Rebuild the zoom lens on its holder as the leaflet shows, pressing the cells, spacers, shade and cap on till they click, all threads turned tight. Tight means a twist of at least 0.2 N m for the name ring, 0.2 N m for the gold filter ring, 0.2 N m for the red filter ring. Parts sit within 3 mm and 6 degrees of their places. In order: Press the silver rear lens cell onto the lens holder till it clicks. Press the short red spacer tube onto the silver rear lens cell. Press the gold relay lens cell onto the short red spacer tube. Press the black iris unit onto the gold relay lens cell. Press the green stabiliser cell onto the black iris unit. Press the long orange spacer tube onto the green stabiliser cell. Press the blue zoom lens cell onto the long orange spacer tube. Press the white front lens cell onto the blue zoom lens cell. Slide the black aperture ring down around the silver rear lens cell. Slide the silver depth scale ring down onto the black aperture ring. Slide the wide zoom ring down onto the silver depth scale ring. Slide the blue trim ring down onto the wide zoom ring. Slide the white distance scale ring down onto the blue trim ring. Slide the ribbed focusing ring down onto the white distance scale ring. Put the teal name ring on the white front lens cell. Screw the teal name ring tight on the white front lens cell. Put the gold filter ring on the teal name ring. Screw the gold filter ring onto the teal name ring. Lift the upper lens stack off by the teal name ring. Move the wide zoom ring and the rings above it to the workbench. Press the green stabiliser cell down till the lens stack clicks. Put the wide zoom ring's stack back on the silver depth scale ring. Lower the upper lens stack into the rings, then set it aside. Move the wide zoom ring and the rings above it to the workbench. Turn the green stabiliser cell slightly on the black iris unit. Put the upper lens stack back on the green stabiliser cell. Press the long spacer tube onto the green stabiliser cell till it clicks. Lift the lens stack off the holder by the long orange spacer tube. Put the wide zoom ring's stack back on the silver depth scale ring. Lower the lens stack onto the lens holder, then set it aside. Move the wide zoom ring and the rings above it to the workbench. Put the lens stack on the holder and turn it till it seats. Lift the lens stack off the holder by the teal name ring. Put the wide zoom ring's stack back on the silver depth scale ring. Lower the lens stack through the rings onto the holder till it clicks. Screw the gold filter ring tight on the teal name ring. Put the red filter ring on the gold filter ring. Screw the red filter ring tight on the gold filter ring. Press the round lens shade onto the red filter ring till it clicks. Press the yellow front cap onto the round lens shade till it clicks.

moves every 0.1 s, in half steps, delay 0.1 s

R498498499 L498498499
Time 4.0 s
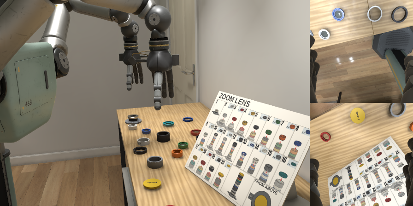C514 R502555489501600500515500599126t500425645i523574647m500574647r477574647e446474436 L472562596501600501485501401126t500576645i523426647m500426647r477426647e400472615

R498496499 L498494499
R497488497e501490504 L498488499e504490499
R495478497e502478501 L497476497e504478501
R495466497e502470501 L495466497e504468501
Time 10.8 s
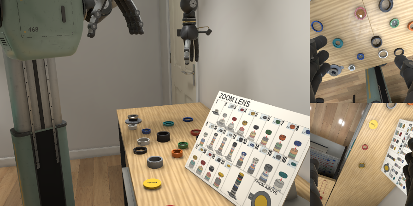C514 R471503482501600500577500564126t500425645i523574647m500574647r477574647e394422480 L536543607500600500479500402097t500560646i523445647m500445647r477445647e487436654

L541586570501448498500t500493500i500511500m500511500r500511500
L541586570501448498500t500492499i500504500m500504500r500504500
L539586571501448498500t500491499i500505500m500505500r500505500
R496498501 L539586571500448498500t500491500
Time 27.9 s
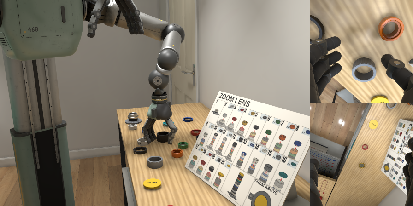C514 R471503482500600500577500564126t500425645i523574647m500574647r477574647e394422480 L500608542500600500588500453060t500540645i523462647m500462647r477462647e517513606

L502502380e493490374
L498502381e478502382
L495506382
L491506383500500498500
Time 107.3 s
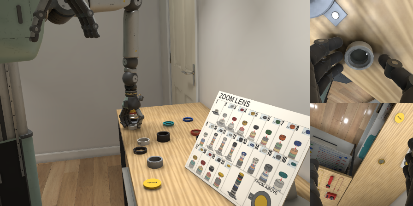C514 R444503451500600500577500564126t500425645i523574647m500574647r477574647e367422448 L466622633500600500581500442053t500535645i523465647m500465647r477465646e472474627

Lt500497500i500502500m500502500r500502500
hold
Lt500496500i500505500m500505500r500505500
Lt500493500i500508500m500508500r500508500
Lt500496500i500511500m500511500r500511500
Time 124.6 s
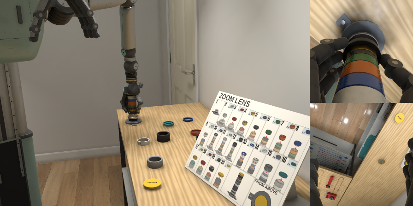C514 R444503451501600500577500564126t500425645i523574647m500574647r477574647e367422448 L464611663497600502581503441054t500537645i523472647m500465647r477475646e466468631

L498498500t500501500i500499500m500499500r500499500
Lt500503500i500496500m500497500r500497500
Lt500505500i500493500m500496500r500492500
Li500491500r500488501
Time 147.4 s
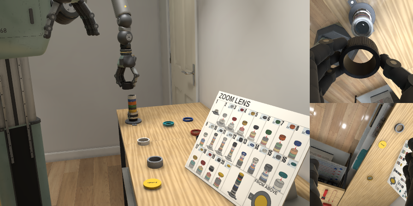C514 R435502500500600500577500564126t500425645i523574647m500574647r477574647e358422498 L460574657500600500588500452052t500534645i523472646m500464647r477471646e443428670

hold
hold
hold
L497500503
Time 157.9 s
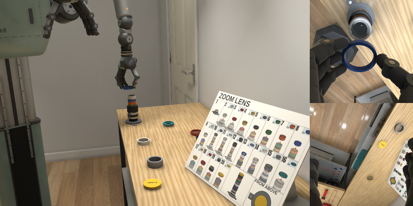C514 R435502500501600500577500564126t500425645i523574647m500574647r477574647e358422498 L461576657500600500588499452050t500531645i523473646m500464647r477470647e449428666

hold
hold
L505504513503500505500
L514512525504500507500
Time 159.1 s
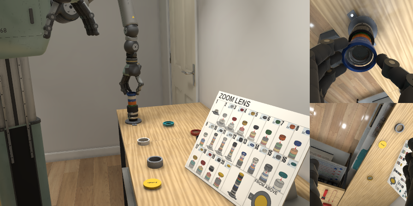C514 R435502500501600500577500564126t500425645i523574647m500574647r477574647e358422497 L465586664496600502588504452050t500531645i523473646m500464647r477470647e456438668

L496512501
L496512501
hold
hold
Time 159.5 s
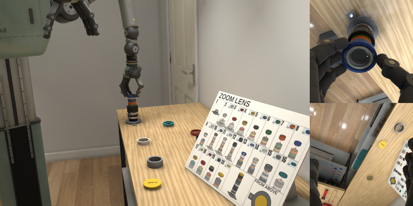C514 R435502500501600500577500564126t500425645i523574647m500574647r477574647e358422497 L465589664496600502588504452050t500531645i523473646m500464647r477470647e457441669

hold
L496512501
L496526501
L498534500
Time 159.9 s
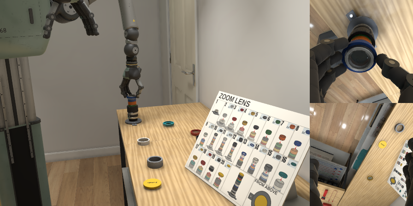C514 R435502500501600500577500564126t500425645i523574647m500574647r477574647e358422497 L465590664496600502588504452050t500531645i523473646m500464647r477470647e458442669

L498538500
L498536500
L496528501t500492498i500500501m500509499r500503499
L496516501t500497500i500500501m500503500r500501500
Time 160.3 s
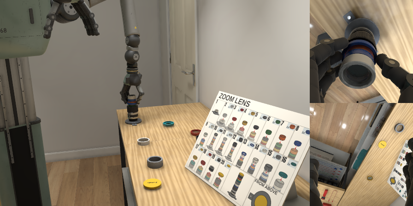C514 R435502500500600500577500564126t500425645i523574647m500574647r477574647e358422498 L465598664496600502588504452050t500531645i523473646m500464647r477470647e461450670

Lt500501500i500499500m500499500r500499500
hold
Lt500501500i500499499m500499500r500499500
Lt500501500i500498500m500499500r500499500
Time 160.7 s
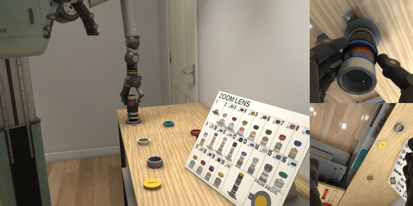C514 R435502500501600500577500564126t500425645i523574647m500574647r477574647e358422497 L465600664496600502588504452053t500533645i523472646m500462647r477469647e462452671

Lt500503500i500496500m500497500r500496500
Lt500506500i500493500m500496500r500493500
Li500493501r500494500
Lt500504500m500499500r500497500
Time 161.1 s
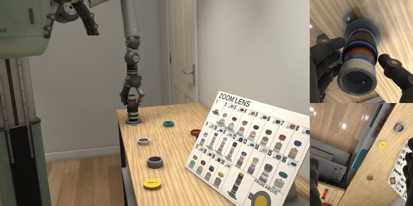C514 R435502500500600500577500564126t500425645i523574647m500574647r477574647e358422498 L465600664496600502588504452059t500536645i523467646m500459647r477465647e462452671

L498492499
L498462499499500496500t500504500i500495500m500497500r500496500
L499430494497500495500t500507500i500492500m500494500r500493500
L502414473m500495500
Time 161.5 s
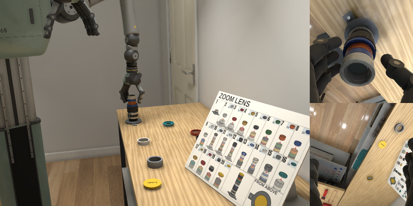C514 R435503500500600500577500564126t500425645i523574647m500574647r477574647e358422497 L465595664498600502588503452064t500540645i523462647m500458647r477461647e460449670

L505416445497500497500m500498500
L511448415m500501500
L518486393
L520518386500500502500
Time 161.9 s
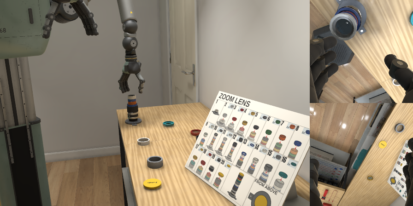C514 R435502500501600500577500564126t500425645i523574647m500574647r477574647e358422497 L467581649500600500588500452072t500545645i523457647m500455647r477456647e455435666

L521536388
L519548389
L516550393
L515552392
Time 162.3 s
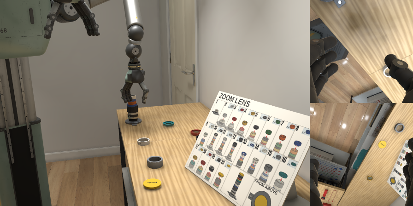C514 R436503500500600500577500564126t500425645i523574647m500574647r477574647e358422498 L472589624499600500588501452072t500545645i523456647m500455647r477456647e465451666

L515552390
L516552393501502498500
L516552395e501692463
L517550397
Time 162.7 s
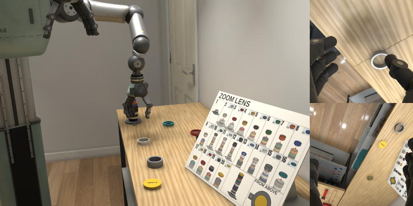C514 R435502500501600500577500564126t500425645i523574647m500574647r477574647e358422497 L476601601499600500588500452072t500545645i523456647m500455647r477456647e471489666

L516550402e505620419
L508550430e505574435
L502546465
L498530490
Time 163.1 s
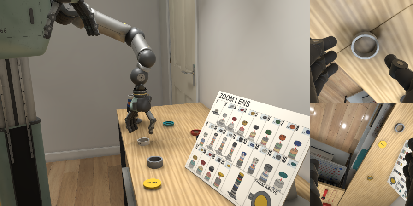C514 R435503500501600500577500564126t500425645i523574647m500574647r477574647e358422498 L479611584499600500588501452072t500545645i523456647m500455647r477456647e471516652

hold
hold
L498498500
L500502498t500499500i500501500r500501500
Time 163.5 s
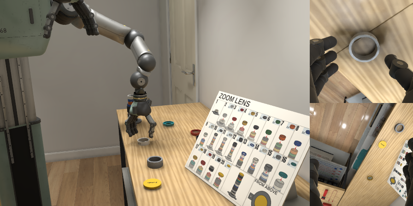C514 R435502500501600500577500564126t500425645i523574647m500574647r477574647e358422498 L479615583500600501588500452072t500545645i523456647m500455647r477456647e471518650

L503518497500500502500i500500499r500501500
L510536498501500504500t500496500i500502500m500502500r500502500
L508534498t500499500i500501500m500500499r500501500
L500524500t500496500i500504500m500504500r500504500
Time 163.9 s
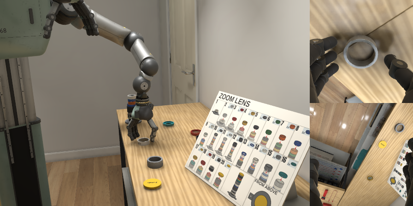C514 R435503500501600500577500564126t500425645i523574647m500574647r477574647e358422498 L481621582498600501588503452070t500543645i523457647m500456647r477457647e470521648

L496512501i500504500m500504500r500504500
L496502501m500505500
Lt500496500m500502500
Lt500491499i500503499m500503499r500503499
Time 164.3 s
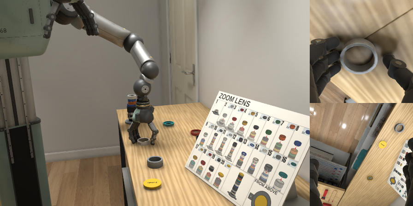C514 R435502500501600500577500564126t500425645i523574647m500574647r477574647e358422498 L481623582498600501588502452064t500542645i523461647m500460647r477461647e470522648

Lt500488498i500505499m500504499r500505499
Lt500488498i500506499m500505499r500506499
Lt500489499i500507500m500506500r500506500
Lt500491499i500506500m500507500r500506500
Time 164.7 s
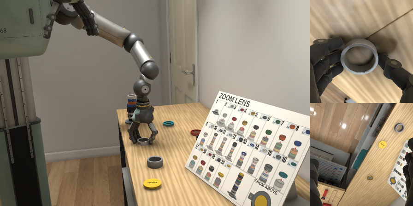C514 R435503500500600500577500564126t500425645i523574647m500574647r477574647e358422498 L481623582498600501588502452052t500532644i523466646m500463646r477466646e469523648

Lt500492499i500506500m500509500r500506500
Lt500492499i500505500m500511499r500505500
Lt500492499m500512499r500504500
Lt500491499i500504500
hold
Lt500490498
L498496500
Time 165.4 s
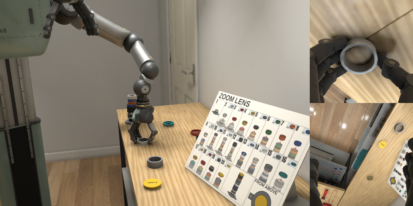C514 R435502500501600500577500564126t500425645i523574647m500574647r477574647e358422498 L481623582498600501588502452049t500530644i523471646m500463647r477472646e470522648

L497468505500500498500
L493436514497500497500
L484426547
L475430584
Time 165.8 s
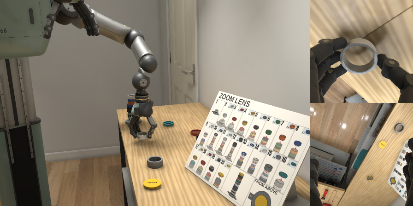C514 R435503500500600500577500564126t500425645i523574647m500574647r477574647e358422498 L481614584500600500588500452049t500530644i523471647m500463647r477472646e471518651

L469436602
L469438604
L469438604
L469438602
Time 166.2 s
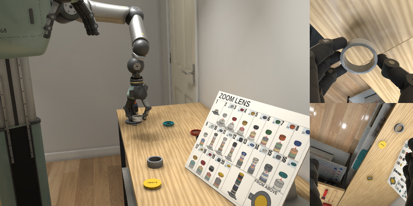C514 R435502500501600500577500564126t500425645i523574647m500574647r477574647e358422498 L475602604500600500588500452049t500530644i523471647m500463647r477472646e471491666

L469438602500498500500
L469436604
L470438606
L470440606498500500500e440388498
